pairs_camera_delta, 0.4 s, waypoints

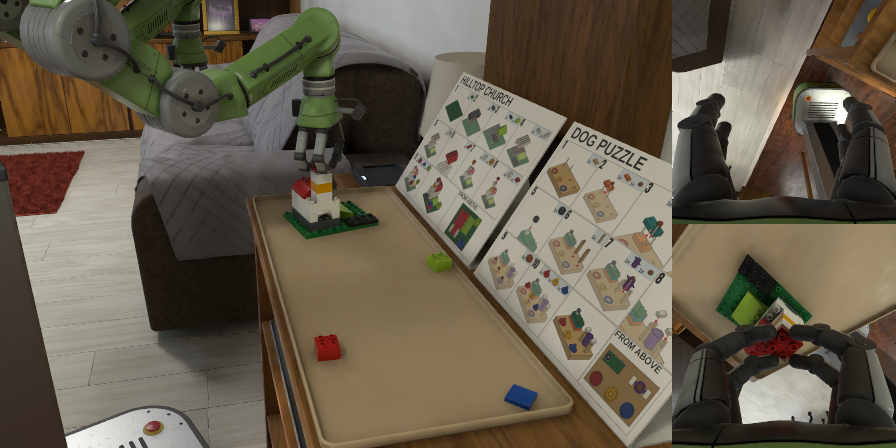R -29 -103 1201, 1 90 43, -37 41 -84, 11, tips 19 -14 131, 18 13 130, -18 13 130, -18 -14 131. L -332 -281 1454, 0 91 41, 56 34 -75, 126, tips 18 74 147, 18 -74 147, -18 -74 147, -18 74 147. Base. Camera 523, 0 -91 -41

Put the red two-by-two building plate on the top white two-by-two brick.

R: position x=+0 y=+2 z=+0 rotation rx=-0.3 ry=+0.1 rz=+0.4 grip=-2 thumb thumb_x=+0 thumb_y=+2 thumb_z=-1 index index_x=+0 index_y=-1 index_z=+0 middle middle_x=+0 middle_y=-1 middle_z=+0 ring ring_x=+0 ring_y=+1 ring_z=+0 | L: position x=+0 y=+0 z=+0 | base forward=+0 left=+0 turn_left=+0.0
